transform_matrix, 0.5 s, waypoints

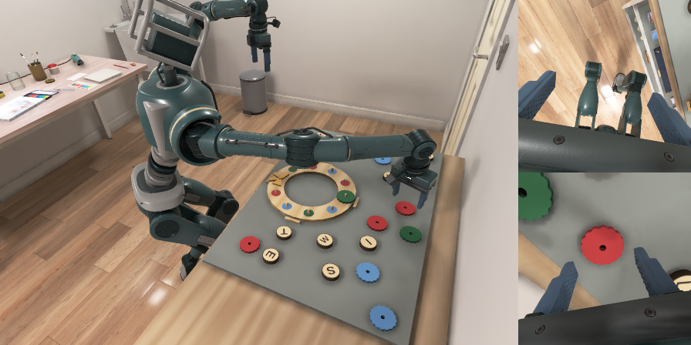R 559 -554 63, 14 6 -99, -31 95 1, 68. L 397 127 294, 0 0 -100, 0 -100 0, 110. Base. Camera -98 -1064 760, 28 74 -62, 91 -40 -7
right matrix: -0.941 -0.311 0.136 0.559 -0.306 0.950 0.058 -0.554 -0.147 0.013 -0.989 0.063; gripper: 0.068
left matrix: 1.000 0.001 0.001 0.397 0.001 -1.000 0.000 0.127 0.001 0.000 -1.000 0.294; gripper: 0.110
base: 0.000 0.000 0.000

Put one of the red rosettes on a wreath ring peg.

right matrix: -0.940 -0.312 0.136 0.559 -0.307 0.950 0.057 -0.555 -0.147 0.012 -0.989 0.029
